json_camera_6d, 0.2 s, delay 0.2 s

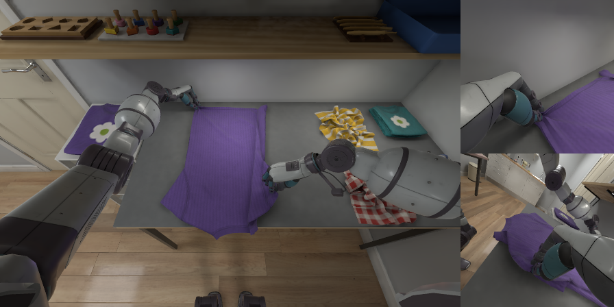R 162 128 676, -12 57 81, -98 -17 -2, 0, tips 20 48 154, 30 63 155, 6 64 154. L -187 -268 1007, 49 45 75, -30 89 -34, 0, tips 19 -48 154, 31 -61 154, 6 -63 156. Base. Head 0 54. Camera 1488, 0 -58 -81
{"right": {"position": [0.162, 0.128, 0.676], "rotation": [-0.127, 0.802, -0.584, -0.985, -0.173, -0.023], "gripper": 0.000, "thumb": [0.020, 0.048, 0.154], "index": [0.030, 0.063, 0.155], "middle": [0.006, 0.064, 0.154]}, "left": {"position": [-0.187, -0.268, 1.007], "rotation": [0.821, 0.056, -0.568, -0.299, 0.890, -0.345], "gripper": 0.000, "thumb": [0.019, -0.048, 0.154], "index": [0.031, -0.061, 0.154], "middle": [0.006, -0.063, 0.156]}, "base": [0.000, 0.000, 0.000], "head": [0.000, 0.948]}

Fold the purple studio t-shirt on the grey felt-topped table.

{"right": {"position": [0.171, 0.129, 0.676], "rotation": [-0.127, 0.802, -0.584, -0.985, -0.173, -0.023], "gripper": 0.000, "thumb": [0.026, 0.088, 0.135], "index": [0.028, 0.036, 0.141], "middle": [0.007, 0.053, 0.148]}, "left": {"position": [-0.187, -0.268, 1.007], "rotation": [0.821, 0.056, -0.568, -0.299, 0.890, -0.345], "gripper": 0.000, "thumb": [0.023, -0.069, 0.147], "index": [0.029, -0.048, 0.149], "middle": [0.006, -0.055, 0.152]}, "base": [0.000, 0.000, 0.000], "head": [0.000, 0.947]}
